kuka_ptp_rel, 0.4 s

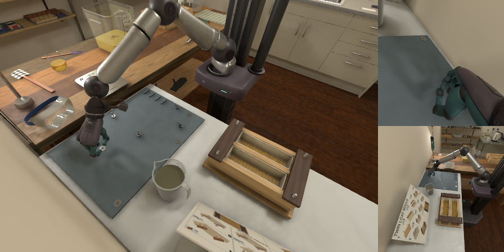R joints 28 57 18 67 20 32 -60, 716 -124 24, 1 0 -100, 92 40 0, 11, tips 17 26 106, 18 59 108, 6 44 67, -10 42 60, -22 40 54. Torso joints 662. Base. Camera 848 344 625, -55 -35 -76, -59 81 5

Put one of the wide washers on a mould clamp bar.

PTP_REL {A1 -0.55, A2 -6.31, A3 -0.62, A4 -0.35, A5 -0.82, A6 6.53, A7 2.94}
GRIP(7.8)
